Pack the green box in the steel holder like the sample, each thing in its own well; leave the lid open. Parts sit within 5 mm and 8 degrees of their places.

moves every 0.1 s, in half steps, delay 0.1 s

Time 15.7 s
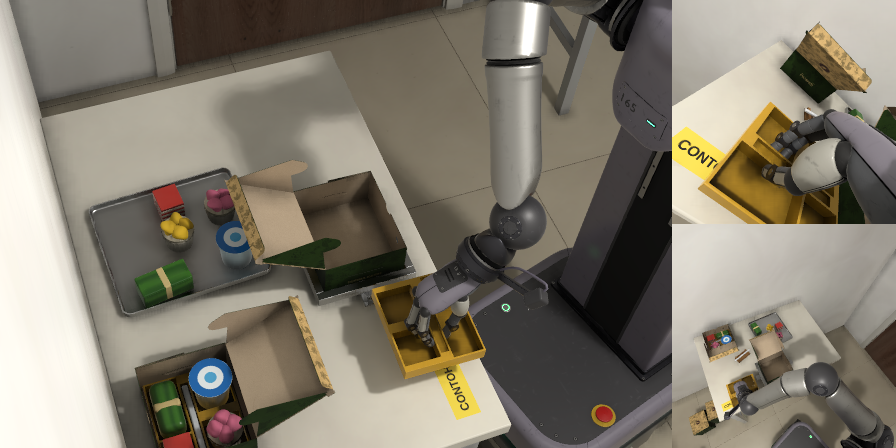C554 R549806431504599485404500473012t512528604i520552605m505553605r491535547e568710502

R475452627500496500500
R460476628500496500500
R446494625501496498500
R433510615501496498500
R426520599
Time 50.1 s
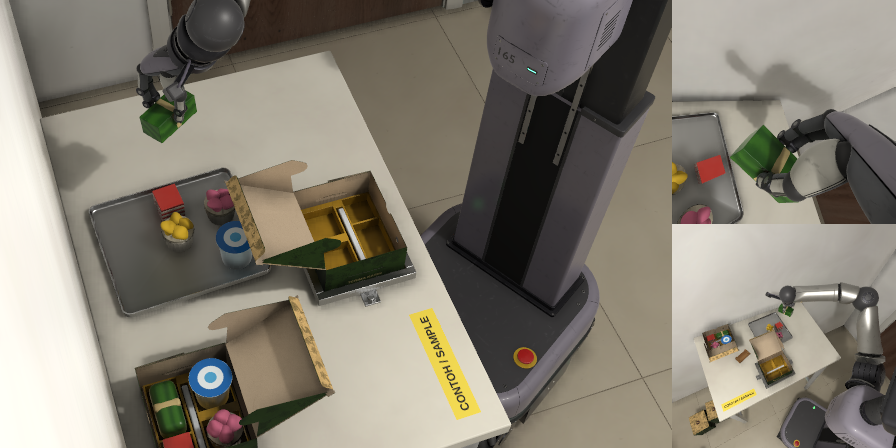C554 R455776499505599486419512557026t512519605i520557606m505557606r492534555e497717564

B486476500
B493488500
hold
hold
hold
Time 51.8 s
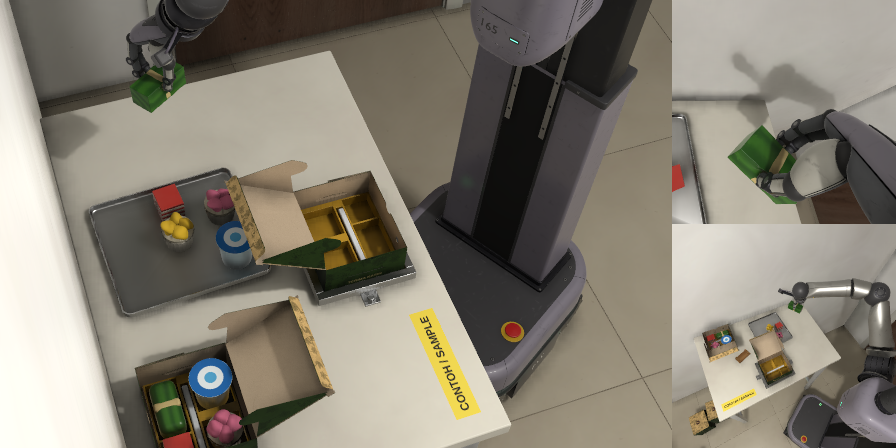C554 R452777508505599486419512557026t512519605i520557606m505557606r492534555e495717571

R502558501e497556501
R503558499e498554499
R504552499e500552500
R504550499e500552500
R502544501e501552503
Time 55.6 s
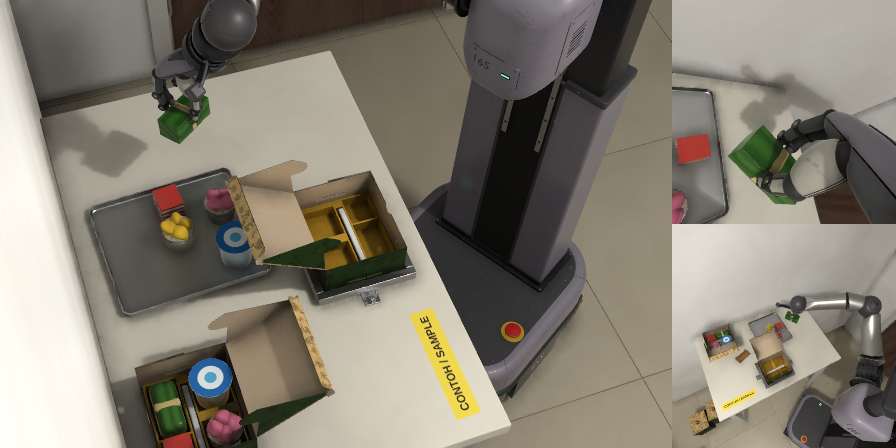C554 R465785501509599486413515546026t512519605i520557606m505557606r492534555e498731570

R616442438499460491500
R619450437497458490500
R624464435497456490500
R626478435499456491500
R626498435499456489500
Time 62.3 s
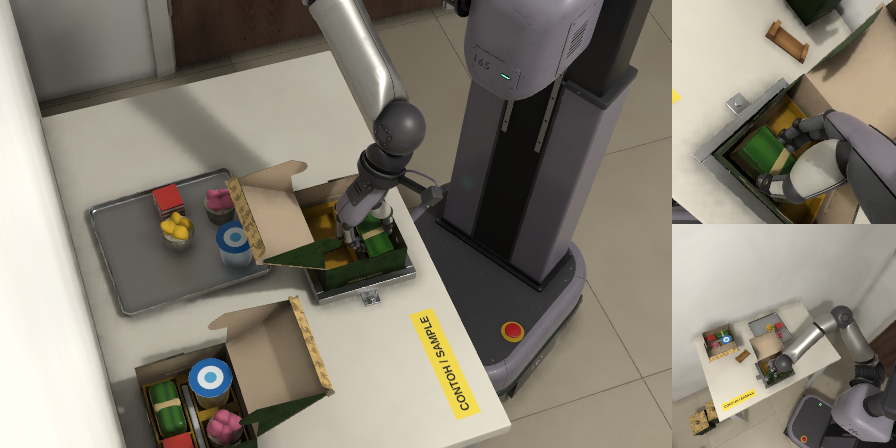C554 R529815469533594504412533465031t512517605i520561606m505561605r492534555e505735538

hold
hold
hold
R500488500
R498474499
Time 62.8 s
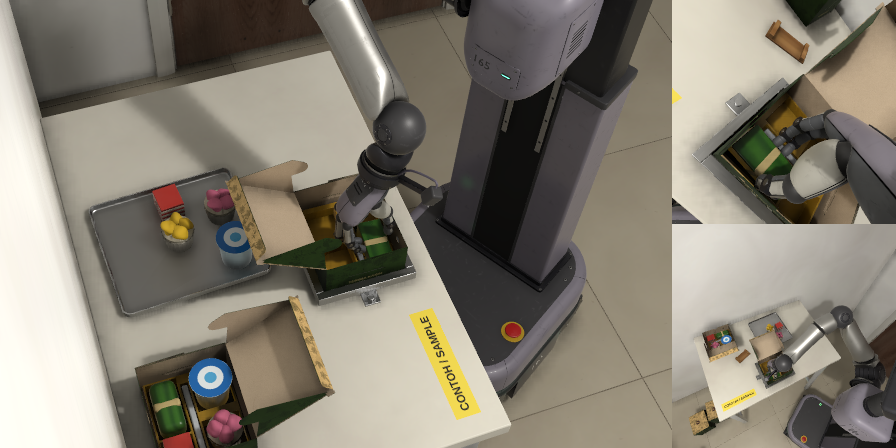C554 R529815469533594504412533465033t512517605i520562605m505562605r492534555e505735538

R497452497
R497438497
R499436497
R500446500
R500464500
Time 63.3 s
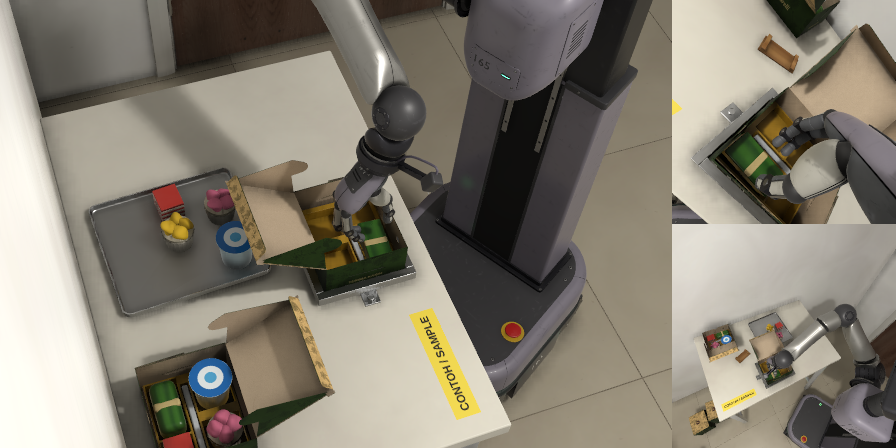C554 R528806469533594504412533465033t512517605i520562605m505562605r492534555e505732541

hold
hold
hold
R499478502494502504500t500498500i500501500m500501500
R492456506488502511500t500492500i500508500m500508500
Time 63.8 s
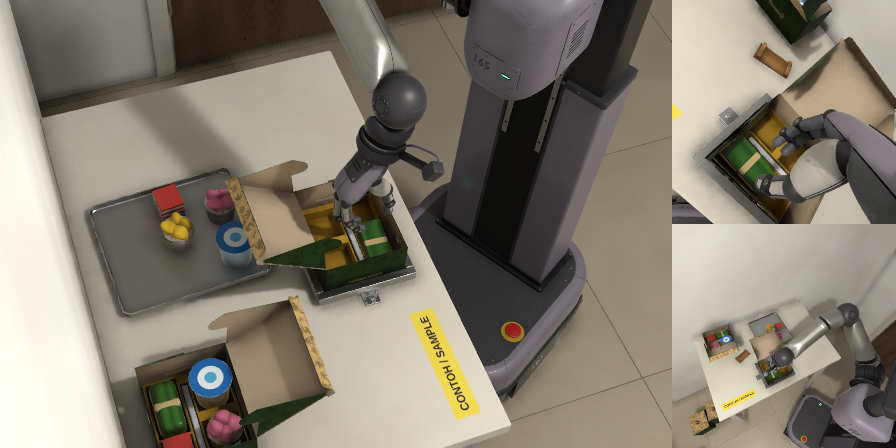C554 R528801469533594504412533465033t512517605i520562605m505562605r492534555e506731543

R478434509481502519500
R463426515474502525500
R454428518471504530500
R447436520469504534500
R442444520471504536500
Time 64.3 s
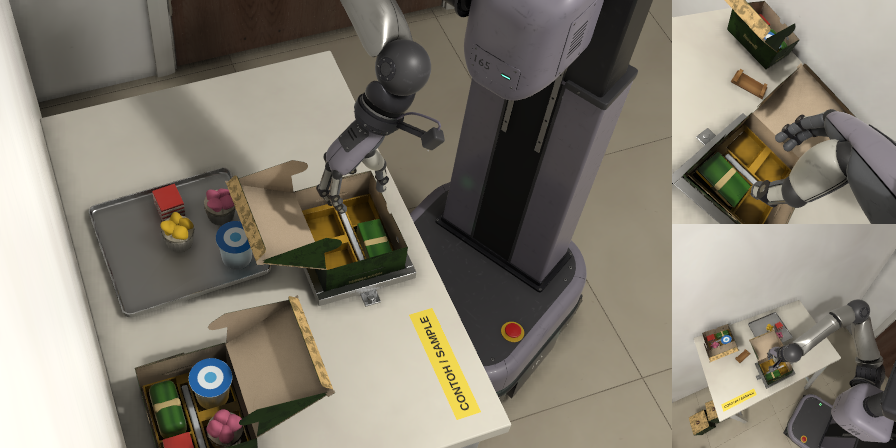C554 R521788471518598488408512464048t512509605i520570605m505570605r492534555e507724555

R440450522471504536500
R435456522472504537500
R428460524474504538500
R415464526478502539500
R399470529480502540500
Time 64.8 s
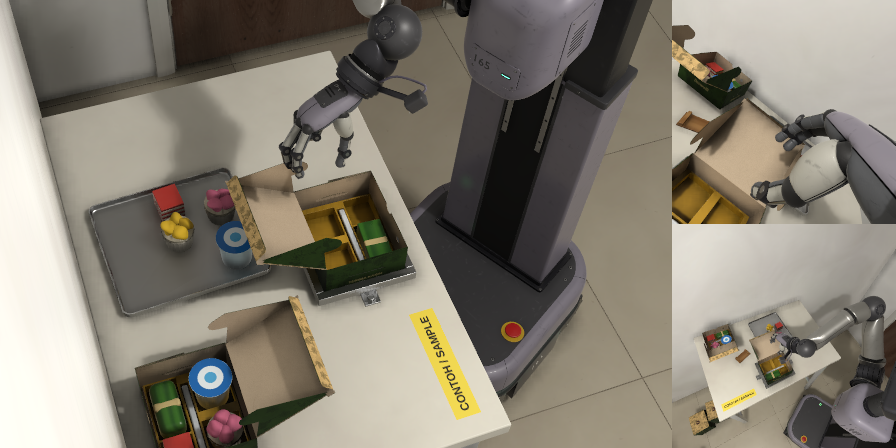C554 R505778475491594467408480467048t512509605i520570605m505570605r492534555e506722568

R386480531487502532500
R379494532494502523500
R375514531505500510500
R375532531511498498500
R383556527514496484500
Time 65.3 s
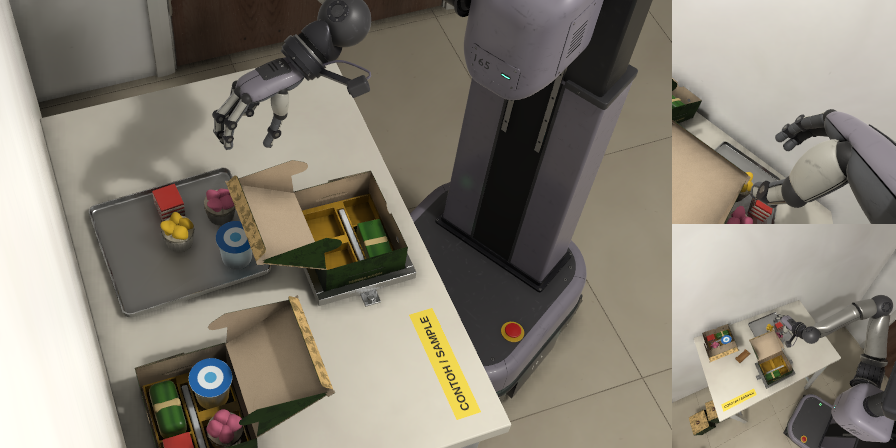C554 R480776482475589463413462469048t512509605i520570605m505570605r492534555e500729579

R392576524515496475500
R408596521510494470500
R422608518507494467500
R438614515502494469500
R453612514501494473500
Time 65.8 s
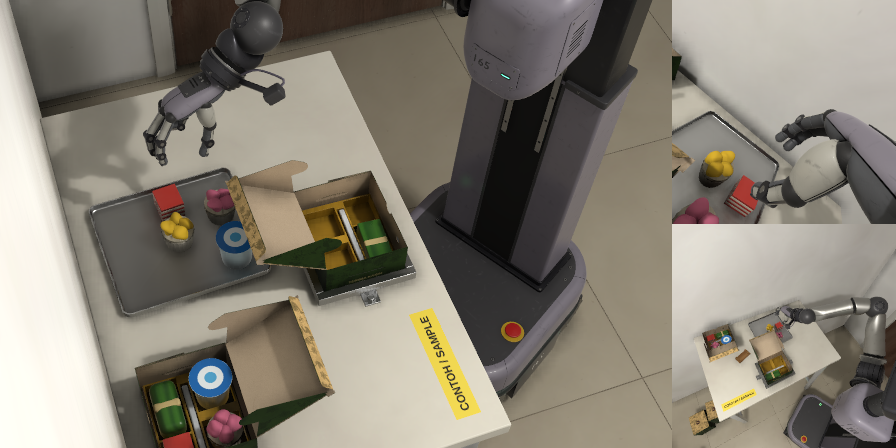C554 R459795487495595470409483463048t512509605i520570605m505570605r492534555e493740581

R469596510498496480500
R481572506498498489500
R493542502498498495500
hold
hold
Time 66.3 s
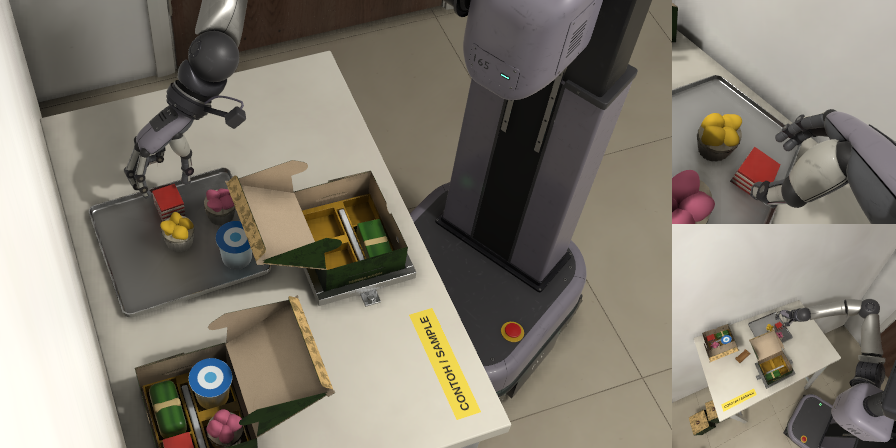C554 R454812488506595469409493460048t512509605i520570605m505570605r492534555e490746580

R502498501
hold
hold
R503512497
R504526493
R505538491
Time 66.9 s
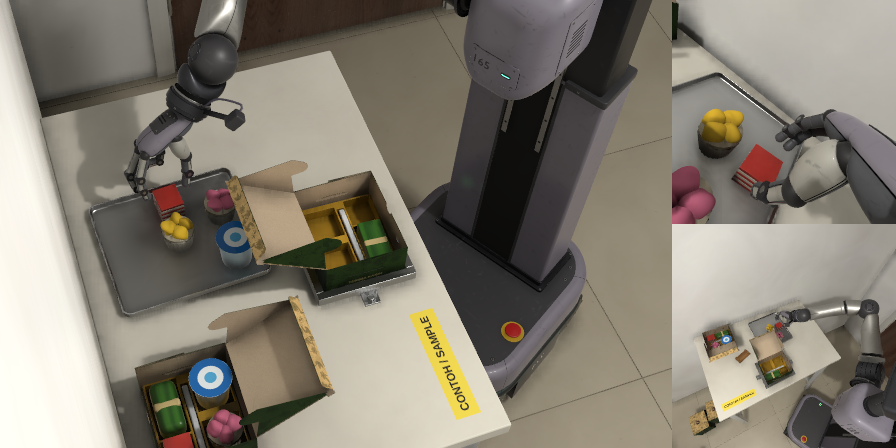C554 R454814488507595469409493460048t512509605i520570605m505570605r492534555e490747579

R505536491
R504524495
hold
R503502499
hold
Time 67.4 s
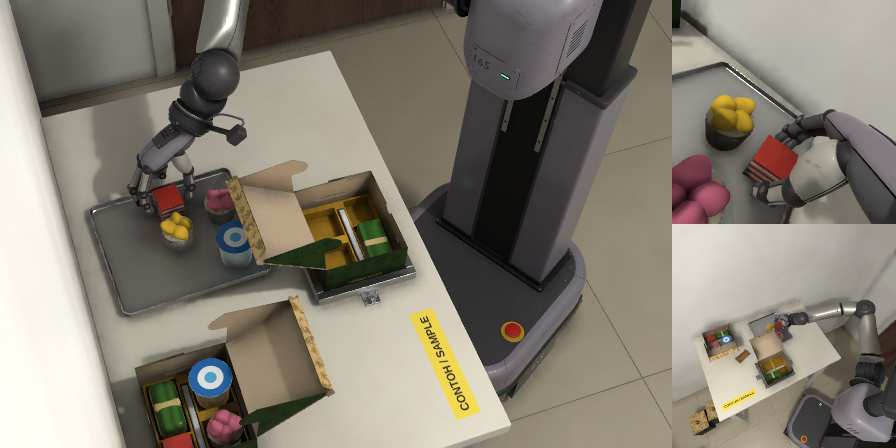C554 R454819487507595469409493460048t512509605i520570605m505570605r492534555e489748577

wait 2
Rt500508500i500492500m500492500
Rt500502500i500499500m500499500
Rt501506499i499497499m500497499r500500499
Rt500504500i500495500m500495500r500499500
Rt500504500i500495500m500495500
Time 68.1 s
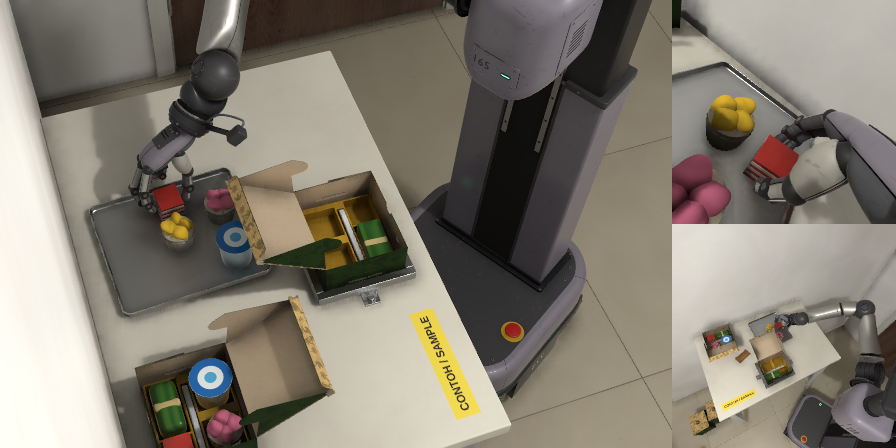C554 R454819487507595469409493460037t513515605i520565605m505565605r492534555e489748577

Rt500504500i500496500m500496500r500500501
Rt500502500i500499500m500499500
Rt500506499i500497500m500497500r500501499
Rt501509498i499496499m500496499r500500497
Rt501509498i499495499m500496499
Rm500496499r500500498
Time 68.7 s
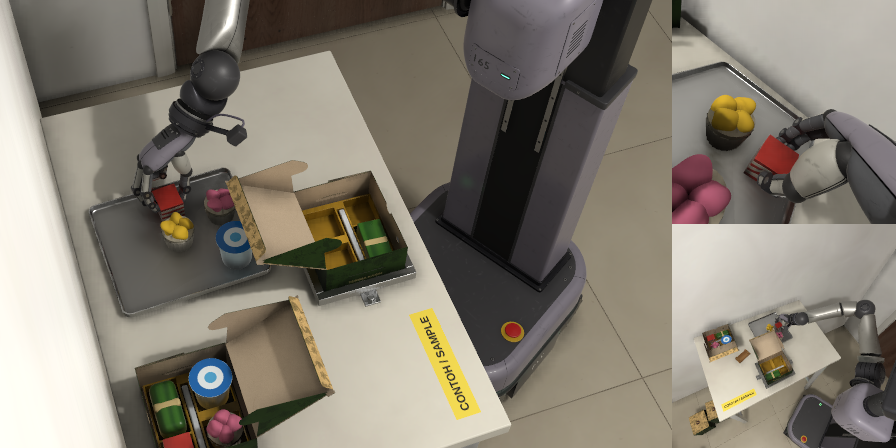C554 R454819487507595469409493460026t513521604i519560605m505560605r492534553e489748577

Rt500506499r500500498
Rt500506499r500500498
Ri500497500r500500498
Ri500496500r500500498
Rt500506499m500497500r500500498
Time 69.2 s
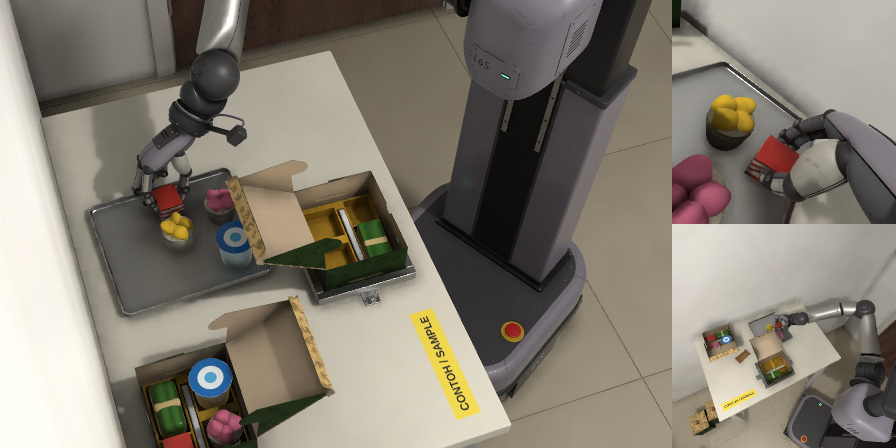C554 R454819487507595469409493460024t513522604i520559605m505559605r492534551e489748577

Rr500501498
Rt500504499
Rt500503500i500498500r500501499
Rt500502500r500500501
Rm500498500r500500502
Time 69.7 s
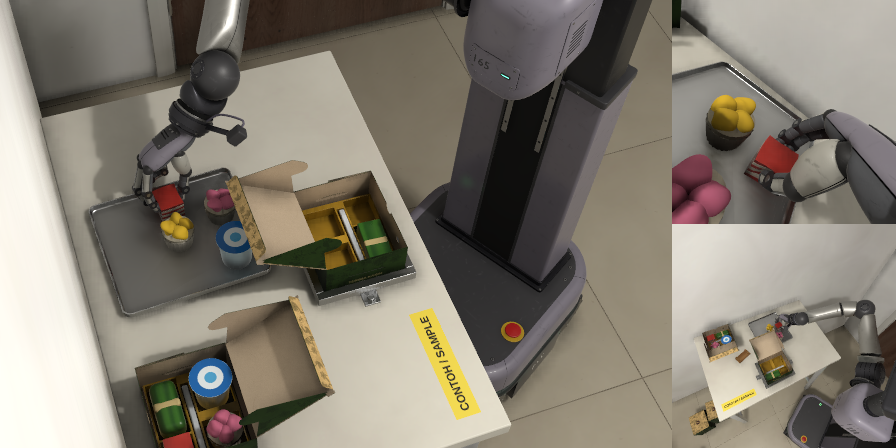C554 R454819487507595469409493460025t512521605i520558606m505558605r492535549e489748577

Rt501503500r500500503
hold
R502494501r500499502
R502480501t500503499r500499502e501500509
R494466500500504500500
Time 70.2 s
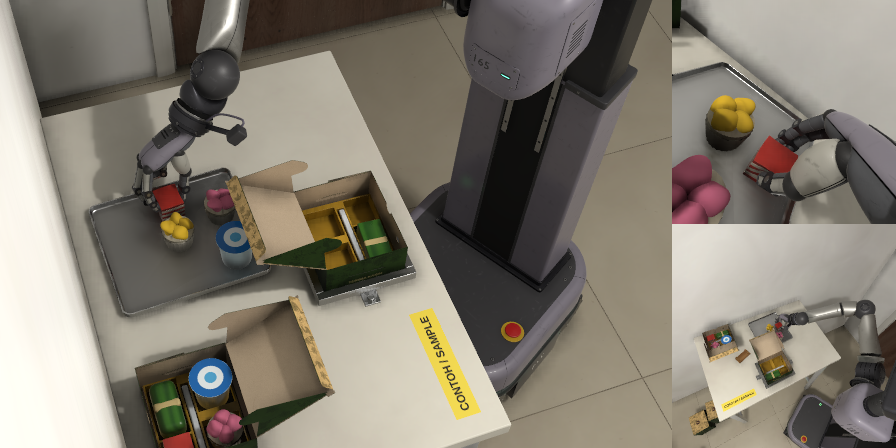C554 R454818487507595469409493460026t513520605i520558606m505558606r492534552e489748577

R474456502500514500500
R454460499500522500500r500500501
R439476487500530500500
R441498475500532500500r500500501
R462520464500530500500
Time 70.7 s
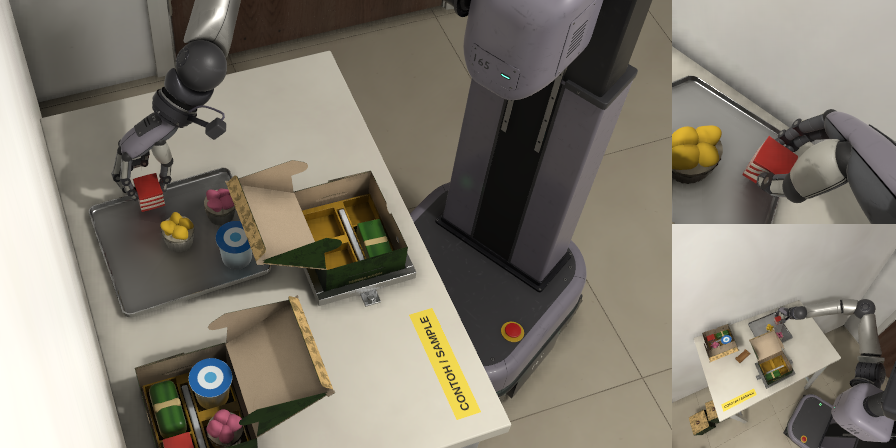C554 R444812486502595468403494475027t512519605i520558606m505558606r492534554e489746573

R483532463499522502500
R498534474
R502528488499506502500
R503516497
R502506501
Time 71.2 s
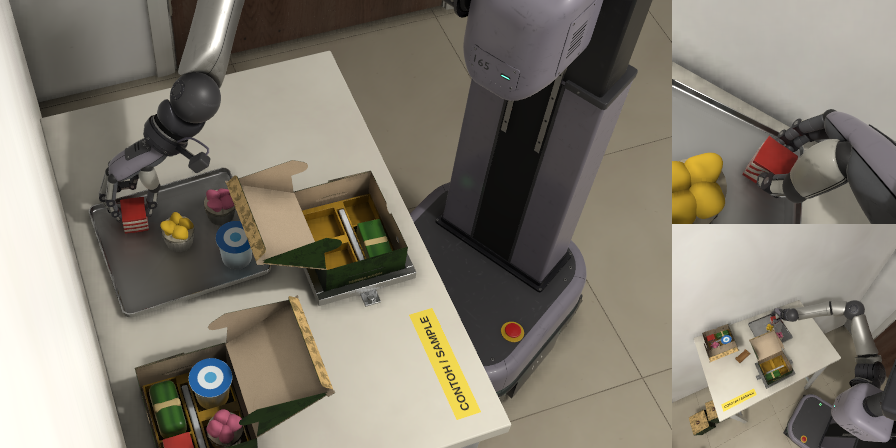C554 R442819481498595468401493485027t512519605i520558606m505558606r492534554e489748564

hold
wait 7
Rt500503500i500499500m500499500
Rt500498500i500503500m500503500r500500501
Rt500493500i500509500m500509500
Rt500491499i500510499m500511499r500500501
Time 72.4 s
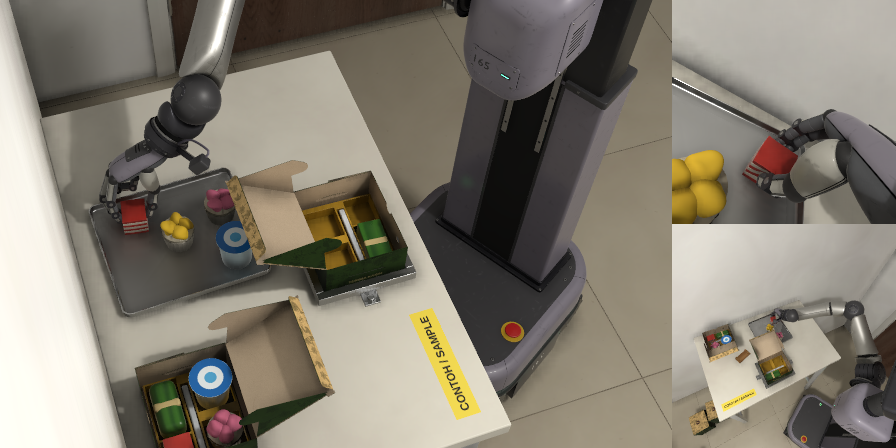C554 R442819481498595468401493485031t512517605i520560606m505560606r492534555e489748564

Rt500492499i500508499
Rt500495500i500504500
Rm500501500
hold
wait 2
R503498499506500500500
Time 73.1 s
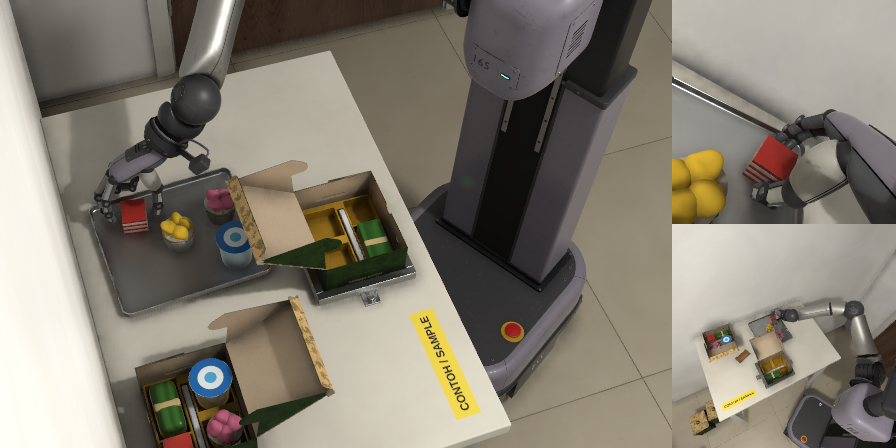C554 R442819481498595468401493485049t512508605i520570606m505570605r492534555e489748564

R503496497515500501500
R502496494523500500500
R502496494530500500500
R502496494536498500500
R504494495538498500500
